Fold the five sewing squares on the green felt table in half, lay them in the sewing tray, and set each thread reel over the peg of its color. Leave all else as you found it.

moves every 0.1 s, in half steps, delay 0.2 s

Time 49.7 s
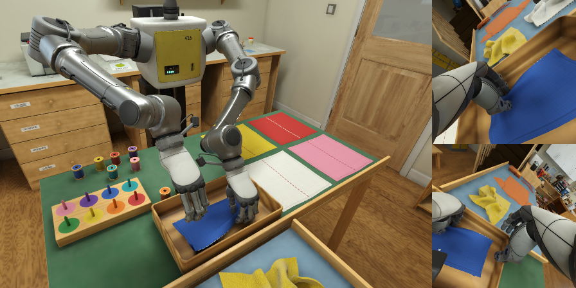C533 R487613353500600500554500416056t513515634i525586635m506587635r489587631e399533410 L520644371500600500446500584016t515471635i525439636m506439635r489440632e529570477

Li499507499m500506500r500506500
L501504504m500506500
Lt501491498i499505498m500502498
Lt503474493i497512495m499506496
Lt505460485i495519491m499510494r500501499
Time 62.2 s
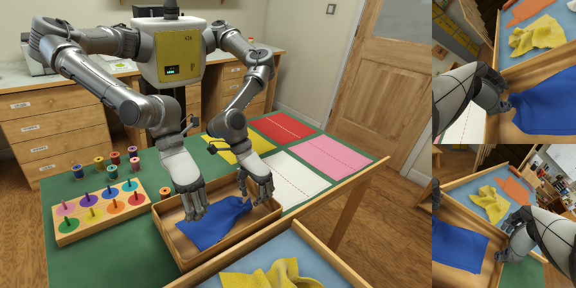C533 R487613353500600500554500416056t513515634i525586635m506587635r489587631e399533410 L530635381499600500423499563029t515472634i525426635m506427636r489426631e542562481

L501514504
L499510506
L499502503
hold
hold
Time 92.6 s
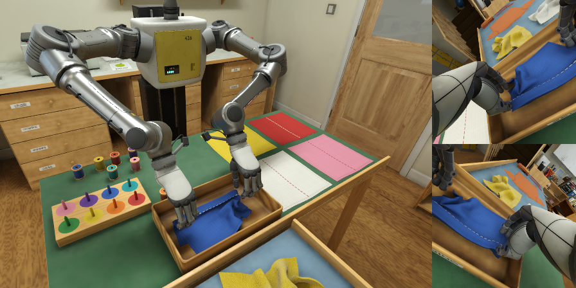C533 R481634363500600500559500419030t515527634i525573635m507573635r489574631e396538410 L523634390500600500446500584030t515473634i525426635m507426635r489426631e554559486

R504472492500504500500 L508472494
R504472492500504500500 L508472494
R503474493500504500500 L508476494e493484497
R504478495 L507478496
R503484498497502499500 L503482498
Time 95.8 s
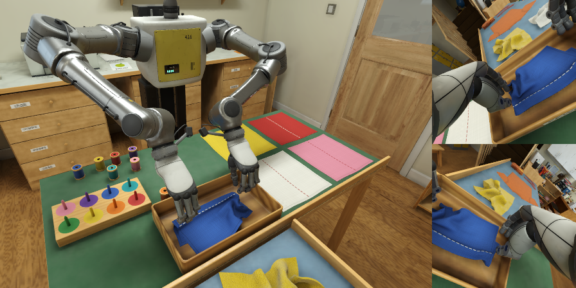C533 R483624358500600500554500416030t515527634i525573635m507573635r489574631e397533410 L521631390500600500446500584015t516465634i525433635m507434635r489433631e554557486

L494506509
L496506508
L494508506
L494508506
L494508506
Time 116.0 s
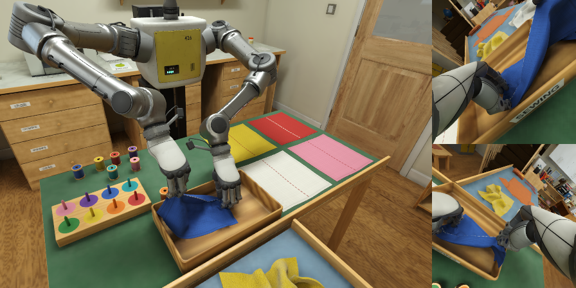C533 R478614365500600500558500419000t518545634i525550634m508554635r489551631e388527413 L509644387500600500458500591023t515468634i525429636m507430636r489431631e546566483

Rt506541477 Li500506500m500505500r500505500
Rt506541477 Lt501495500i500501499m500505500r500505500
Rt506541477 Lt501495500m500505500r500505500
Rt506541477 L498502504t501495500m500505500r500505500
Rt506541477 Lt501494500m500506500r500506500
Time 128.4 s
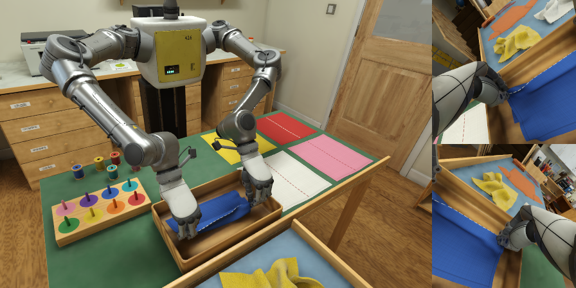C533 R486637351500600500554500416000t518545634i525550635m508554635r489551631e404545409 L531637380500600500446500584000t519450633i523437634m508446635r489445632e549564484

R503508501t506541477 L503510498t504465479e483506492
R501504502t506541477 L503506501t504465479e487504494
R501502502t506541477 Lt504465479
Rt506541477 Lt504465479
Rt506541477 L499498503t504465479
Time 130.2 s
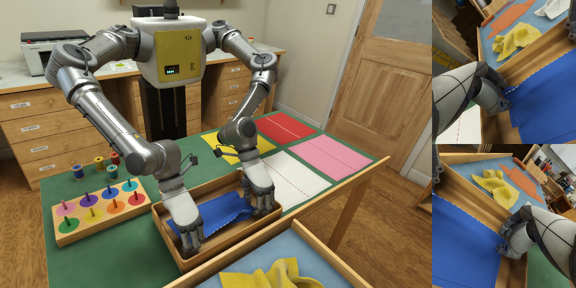C533 R487641350500600500554500416026t515530634i525571635m506573635r489570632e406548408 L532641379500600500446500584026t515471634i525429635m506428635r489429631e547566483

hold
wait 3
R501494504500498500500t500498500i500503500m500502500r500503500 L501494504t500502500i500498500m500498500r500498500
R499492506t499494500i500507500m500506500r500507500 L501492504502500499500t499506499i500495500m500494500r500494500
R498492504t499491500i500510500m500509500r500510500 L501490504t499509499i500491500m500491500r500491500
R499490503498500501500t498490500i500510500m500510500r500510500 L498490504t498510500i500490500m500489500r500489500
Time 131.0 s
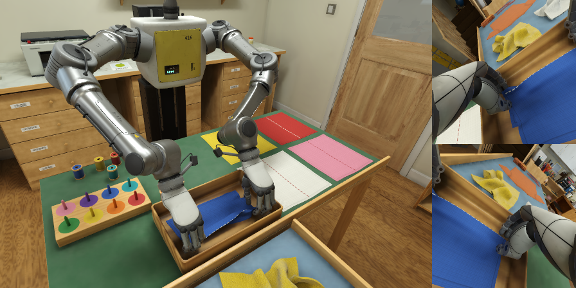C533 R487641350500600500555500416027t515529634i525572635m506572635r489573632e406548408 L532641379500600500446500584026t515471634i525428635m507428635r489428631e547566483

R501488502 L502488503
R502486503 L501488502i500496500
R501484502 L503486501r500499500
R503484501 L502484499t500501500
R504482499 L504482499
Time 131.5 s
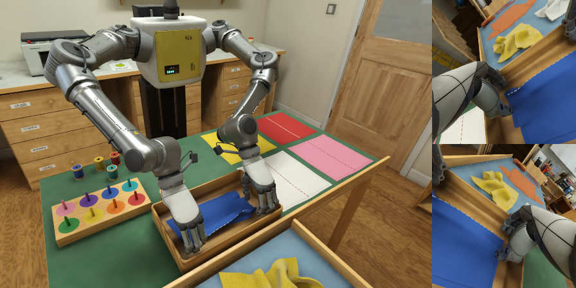C533 R487639349500600500555500416049t513518634i525583635m506583635r489584632e406547408 L532639379500600500446500584049t513481634i525417635m507416635r489416631e547565483

R504480499 L503482498
R505478497 L505480497
R505478497 L505478497
R507476496 L505474497
R505472497 L505472497
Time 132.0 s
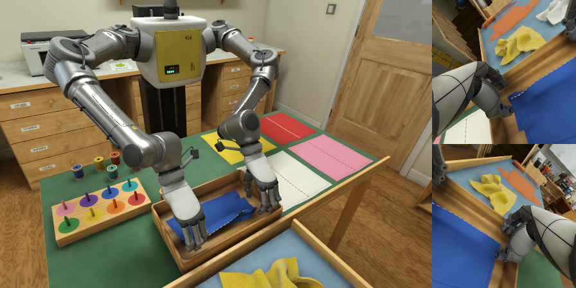C533 R488634348500600500555500416049t513518634i525583635m506583635r489584632e406545409 L533634377500600500446500584049t513482634i525416635m507416635r489416631e546562483

R505468497 L503468498
R503466501 L502466499
R501462502 L501462502
R499456506 L501456504e499476498
R497452509 L497454509e503470501
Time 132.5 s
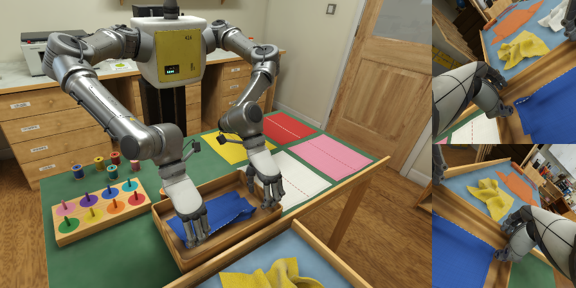C533 R489626347500600500555500416049t513518634i525583635m506584635r489584632e405542409 L534626375500600500446500584049t513482634i525416635m507416635r489416631e547558482

R493454514 L496454515
R491460518 L491460518
R489466519 L490466521
R491476518 L489476519
R492482517 L492484517
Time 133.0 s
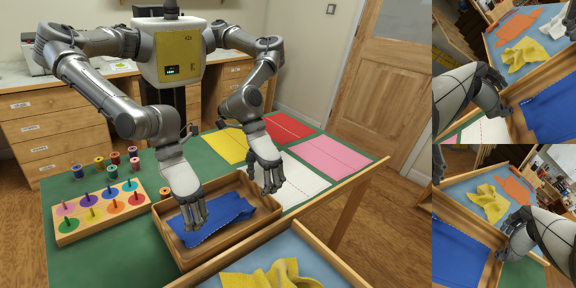C533 R487616349500600499555499416049t513518634i525583635m506584635r489584632e402536410 L533616378500600500446500584049t513482634i525416635m507416635r489416631e550551483

L495492511
R499496506
R499498503 L501498504
hold
hold
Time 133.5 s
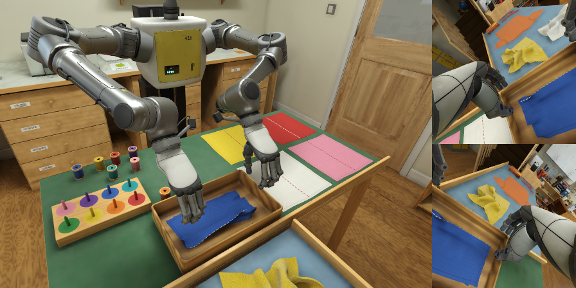C533 R486614351500600500555500416049t513518634i525583635m506584635r489584632e399533410 L531614380500600500446500584049t513482634i525416635m507416635r489416631e552549485

R501496516500504500500t500499500i500501500m500501500r500501500 L501498509500504500500t500502500i500498500m500498500r500498500
R503496529500508500500t500497500i500503500m500503500r500503500 L503498515500508500500t500503500i500497500m500497500r500497500
R504496545500512500500e511474505 L508496523498512501500
R506496559500516500500 L511496531498516501500
R507494572500520500500 L513496537500520500500
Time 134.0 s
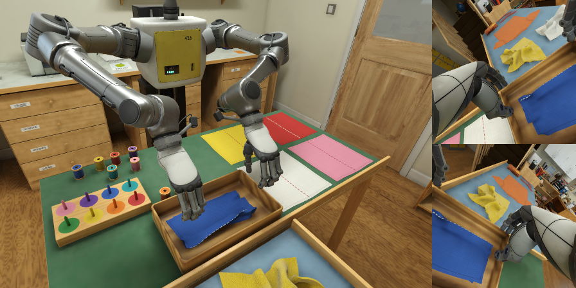C533 R486614355500600500551500414053t513516634i525585635m506585635r489586632e399532411 L531614382501600500449500586054t513484634i525414635m507414635r489413631e554548486

R507494579501522502500 L513496542501522502500e542492530
R507496582501522502500 L513496542501524502500e540488531
R508496584501524502500 L513498542500524500500
R507498587501524502500 L513498542500522500500
R509496585499524503500 L514496543501522502500
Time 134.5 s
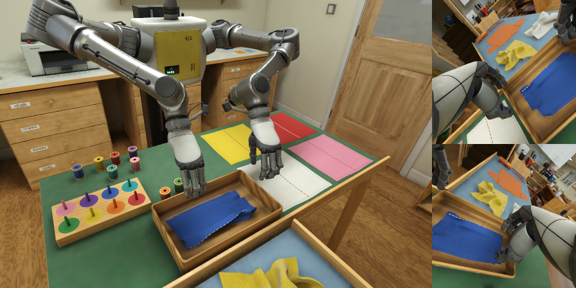C533 R488613376501600500532500405055t513515634i525586635m506586635r489587632e402522413 L535613392501600500468500595055t513485634i525414635m507413635r489413631e567545496

R509498585499524503500 L514496543501524502500
R509496585501522502500 L513496542501524502500
R509498585501522502500e553488503 L513498542501524502500
R509498585501524502500e558488504 L513498542500522500500
R509498585502524503500 L513498542500522500500
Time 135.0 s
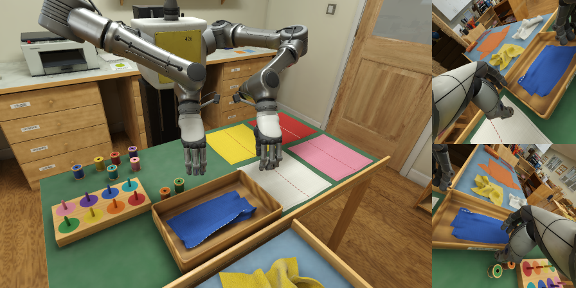C533 R489613395501600499514499401055t513515634i525586635m506586635r489587632e409518414 L538613402500600500487500599055t513485634i525414635m507413635r489413631e576544504

R507498587502524503500 L513498542501524502500
R506496585501524502500 L513496542501524502500
R508498584501524502500 L513496542500522500500
R509500585501522502500 L512498543500522500500
R511502584501522502500 L511502541501524502500
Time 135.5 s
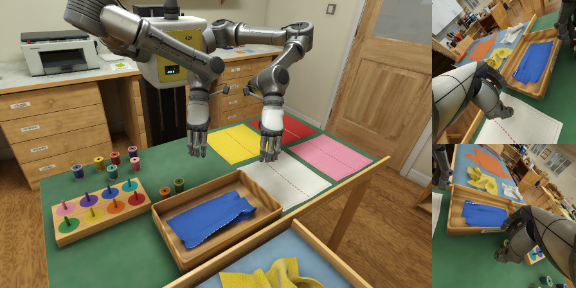C533 R491612416501600499492499400055t513515634i525586635m506586635r489587632e423516416 L542613412500600500509500600055t513485634i525414635m507413635r489413631e584542514

R513506585501524502500 L506506542501524502500
R517510583503524501500 L504508543501522502500
R520514580503524501500e580522526 L500512543500522500500
R522514579501524502500 L497514543500524500500
R522514579501522502500 L498514544500524500500e508488519
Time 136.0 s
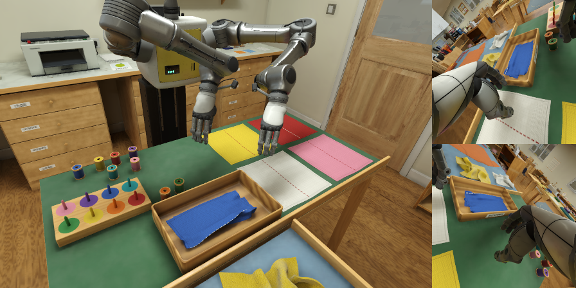C533 R495614437501600500471500404055t513515634i525586635m506586635r489587632e441518420 L544614423500600499529501596055t513485634i525414635m507413635r489413631e589540523

R522516579503522501500 L498514544503524501500
R519516579502522499500 L497514543502522499500
R521516578500524500500 L496514541500522500500
R521514578500524500500 L497514543500524500500
R521514578500522500500 L496516544503524501500
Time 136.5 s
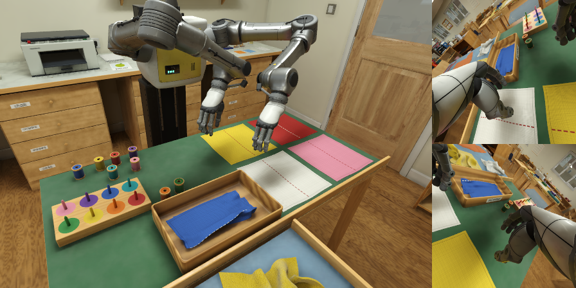C533 R501618458500600500451500413055t513515634i525586635m506586635r489587632e461524429 L544618434500600499549501587055t513485634i525414635m507413635r489413631e592538530

R519516576502522499500e557526546 L496514541503522501500
R519516576502522499500e555506554 L494514542500522500500
R519514576502522499500e552508557 L494514542500524500500
R521514578502524499500e546520551 L497514543502524499500
R519516576503524501500e542534544 L496514541502524499500
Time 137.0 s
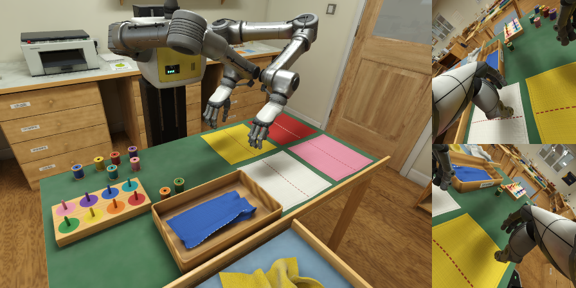C533 R507622478500600499434499425055t513515634i525586635m506586635r489587632e477531441 L544623445500600499566501575055t513485634i525414635m507413635r489413631e594537536

R520518573502522499500 L496518541500522500500
R519526569502520499500 L495528539501522502500
R516536564502520499500e531558539 L496536537502520499500
R512546547502514499500e522562529 L497546528502514499500
R507550529502508499500e514556522 L498550518502508499500e501530494
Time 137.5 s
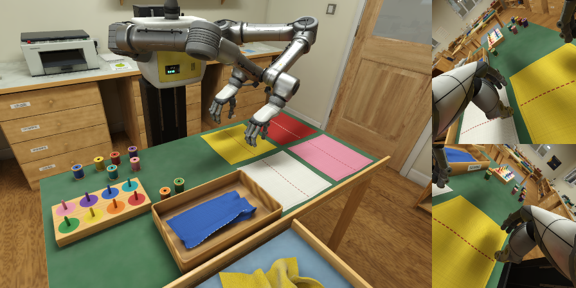C533 R513629499499600500419499442055t513515634i525586635m506586635r489587632e491541457 L543630457500600499581501558055t513485634i525414635m507413635r489413631e597542542

R506542516502506499500 L497542509
R501528509 L496528505500504500500
R499516506 L496516505
R498504501499500498500 L497502502
hold
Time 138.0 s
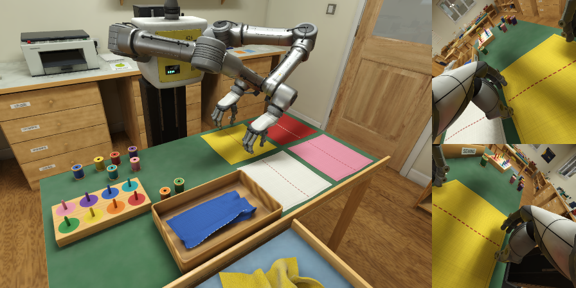C533 R515639504499600501416500446055t513515634i525586635m506586635r489587632e493550460 L543639459500600500584500554055t513485634i525414635m507413635r489413631e597547541

R496498501
hold
hold
R497498499 L497498499
R496498498 L494498499
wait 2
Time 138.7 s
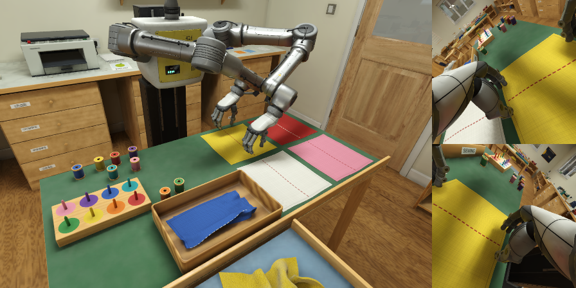C533 R515639504500600500416500446055t513515634i525586635m506586635r489587632e493550461 L543639459500600500584500554055t513485634i525414635m507413635r489413631e597547541

hold
R498502501e498514497 L498500501
R497504499e496518493 L498504501
R497508499e496524493 L497506499
R497510499e498526497 L497508499
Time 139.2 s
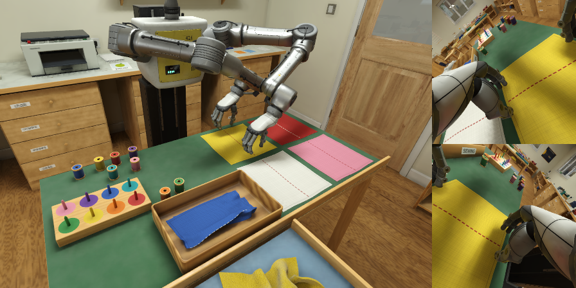C533 R515639503500600500416500446055t513515634i525586635m506586635r489587632e493551460 L543639459500600500584500554055t513485634i525414635m507413635r489413631e597547541

R497514502e499524498 L497512499
R497512499 L497510499
R497512499 L496512501502498499500
R497510499 L497510499
R498508501500498500500 L498508501e498500494
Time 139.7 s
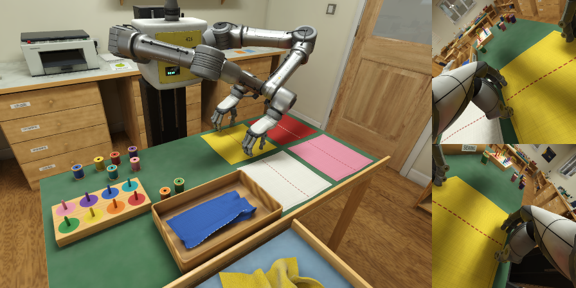C533 R515643503500600500416500446055t513515634i525586635m506586635r489587632e492557459 L543643459500600500584500554055t513485634i525414635m507413635r489413631e597550540

R498506501 L497504502
hold
hold
hold
L497498499
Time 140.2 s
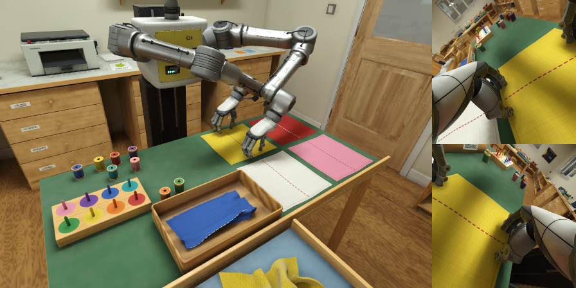C533 R515645503500600500416500445055t513515634i525586635m506586635r489587632e492557460 L543645459500600501584500554055t513485634i525414635m507413635r489413631e596550539

R497500499 L497502499
L498504501
R498502501 L498504501
L498504501
L497506502
R497500499
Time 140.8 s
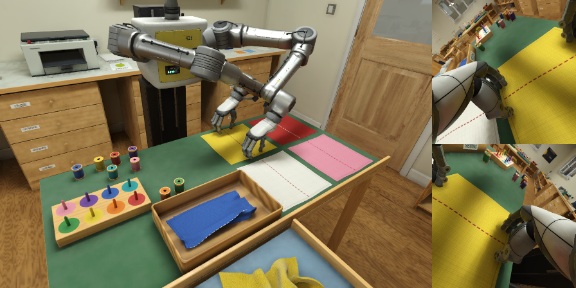C533 R515645503500600500416500445055t513515634i525586635m506586635r489587632e492557460 L543645459500600500584500554055t513485634i525414635m507413635r489413631e596550539

R497502499 L498506501
Lm500500501
hold
L498504501i499499501
Rm500501501
R497502499 Lm499500501
Rm501501501
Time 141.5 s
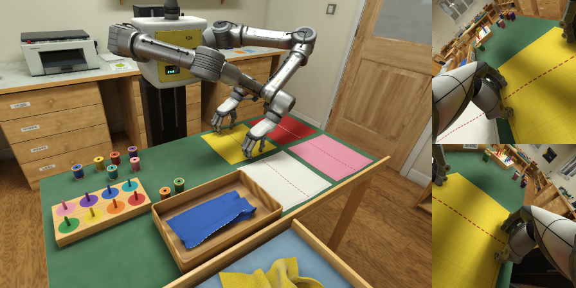C533 R515645503500600500416500445055t513515634i525586635m506586635r489587632e492558460 L543645459500600500584500554055t513485634i525414635m507413635r489413631e596551539

hold
Li500498500
hold
Rt500502500i500498500m500499500r500498500 Lt500498500i500502500m500502501r500502500
Rt501505500i500495500m500495500r500495500 Lt501495500i500505500m500505500r500505500
Rr500495500 Li500505500
Rt501505500i500495500m500495500r500495500 Lt501495500i500506500m500506500r500505500
R500502500t501505500i500495500m500495500r500495500 Lt501495500i500506500m500505500r500505500
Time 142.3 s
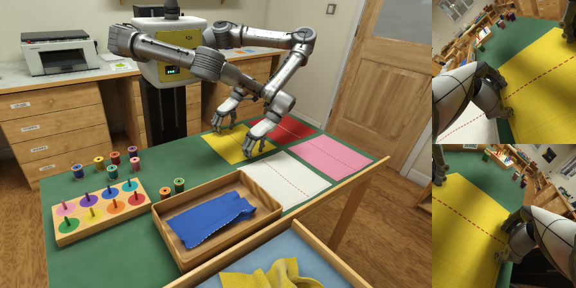C533 R515645503500600500416500446053t513515634i525584635m507585635r489585632e492558460 L543645459499600500584501554053t513484634i525416636m506414636r489415631e596551539

Ri500495500m500495500r500494500 Li500507500m500505500r500505500
Rt501505500i500495500m500495500r500494500 Lt501496500i500507499m500506500r500505500
Rt501505500i500495500m500495500r500494500 Lt501496500i500503499m500506500r500505500
Rt501506500i500495500m500495500r500494500 Lt501495500m500506500r500505500
Rt501506500i500495500m500495500r500494500 Lm500506500r500505500
